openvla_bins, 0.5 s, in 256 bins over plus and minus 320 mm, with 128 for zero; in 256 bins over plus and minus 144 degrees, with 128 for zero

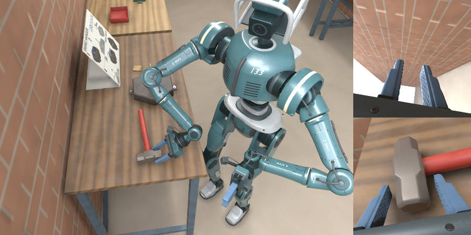R -90 170 1344, -82 50 28, -22 -72 65, 64. L 170 287 1017, -58 61 -54, 4 69 73, 26. Base. Camera 1138, 0 -67 -75

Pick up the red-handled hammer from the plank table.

128 128 129 128 128 128 55 128 128 128 128 128 128 60 128 128 128
